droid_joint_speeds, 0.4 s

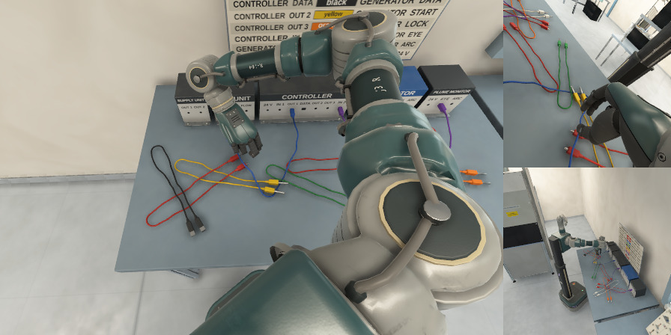R joints 80 51 -102 91 -74 104 46, 409 -269 900, -6 -12 -99, -100 4 5, 23, tips 15 28 125, 24 66 125, 7 66 126, -10 40 66, -21 39 59. Torso joints 737. Base. Head -37 60. Camera 106 -45 1441, 39 -30 -87, -61 -79 0

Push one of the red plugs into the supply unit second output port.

[0.00, 0.04, 0.00, 0.03, -0.01, -0.01, -0.02, 0.76, 0.000, 0.000, 0.000, 0.000, 0.000, 0.000, 0.000, 0.000, 0.000, 0.000, 0.000, 0.000, 0.000, 0.000, 0.000, 0.000, 0.114, 0.147, -0.001, 0.00, 0.00]
